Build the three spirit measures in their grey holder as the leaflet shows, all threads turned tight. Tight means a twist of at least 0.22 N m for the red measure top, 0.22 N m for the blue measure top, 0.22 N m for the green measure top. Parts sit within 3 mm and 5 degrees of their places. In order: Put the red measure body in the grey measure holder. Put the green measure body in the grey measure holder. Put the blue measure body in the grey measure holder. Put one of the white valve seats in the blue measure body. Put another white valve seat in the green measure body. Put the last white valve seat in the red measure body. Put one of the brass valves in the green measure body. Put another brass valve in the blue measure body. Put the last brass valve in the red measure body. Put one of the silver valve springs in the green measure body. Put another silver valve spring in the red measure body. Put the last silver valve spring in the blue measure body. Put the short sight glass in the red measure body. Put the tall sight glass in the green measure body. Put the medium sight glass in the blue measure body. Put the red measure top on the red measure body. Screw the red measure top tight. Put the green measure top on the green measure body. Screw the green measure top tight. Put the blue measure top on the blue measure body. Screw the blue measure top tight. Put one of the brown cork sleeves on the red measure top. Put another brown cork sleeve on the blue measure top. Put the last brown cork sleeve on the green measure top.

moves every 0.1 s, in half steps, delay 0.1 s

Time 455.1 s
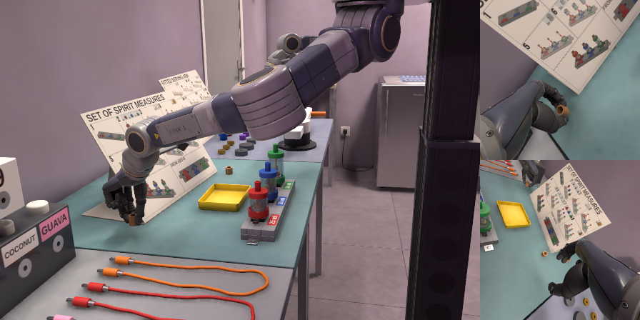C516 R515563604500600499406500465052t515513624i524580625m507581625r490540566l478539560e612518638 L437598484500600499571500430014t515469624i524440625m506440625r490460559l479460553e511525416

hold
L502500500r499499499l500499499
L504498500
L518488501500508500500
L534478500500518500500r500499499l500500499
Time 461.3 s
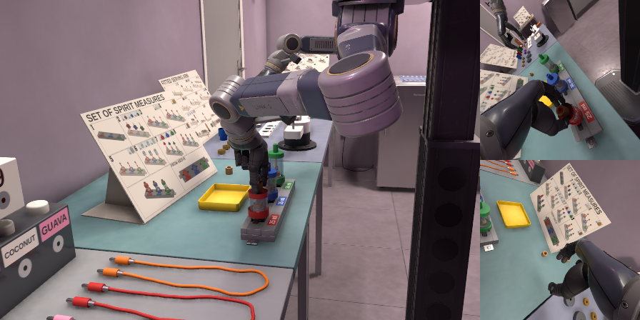C516 R515563604500600499406500465052t515513624i524580625m507581625r490540566l478539560e612518638 L508581485502600499475500403030t515476624i524431626m506431625r490460561l479461555e540520398

Lr500500502l500499503
Lr500500502
Lr500500502
Lr500500502l500500502
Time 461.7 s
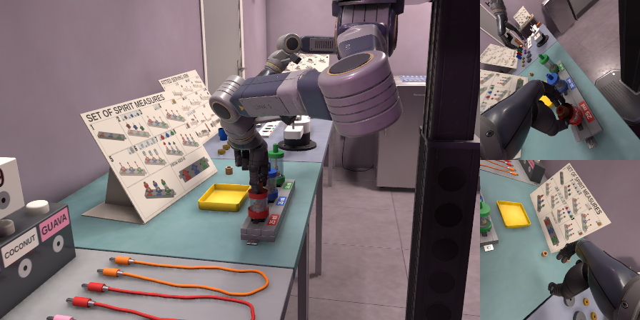C516 R515563604500600499406500465052t515513624i524580625m507581625r490540566l478539560e612518638 L508581485502600499475500403030t515476624i524431626m506431625r490460564l478460558e540520398

Lr500500502
R496500500t500505500i500495500m499495500 L502488500
R486504503 L502472500l501501501e498486496
R472510505m500495500 L498464498502496500500e502478494
R460520510502498500500t500504500i500496500m500495500 L490466495502488500500
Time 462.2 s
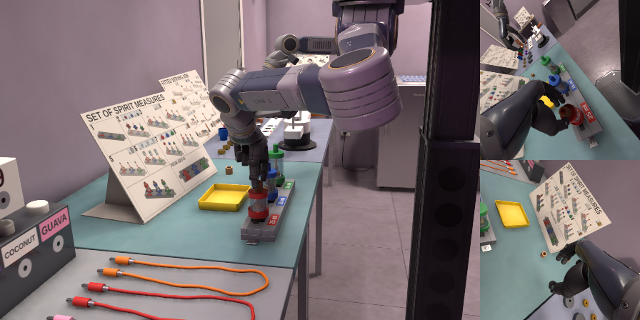C516 R512564604500600499406500465044t515517624i524576625m506577625r490540566l478539560e610518639 L508577485502600500475500403030t515476624i524431626m506431625r490460566l479461560e539519398

R449530513t500504500i500496500m500495500 L471472485500478502500
R437538515500498500500i500496500 L453480476500472502500
R429544518500496502500t500504499i500499500m500498499e428518506 L436488469500468500500
R425548520502496502500t500511498i500495499m500495498r500500498l501500498 L422494464500466500500
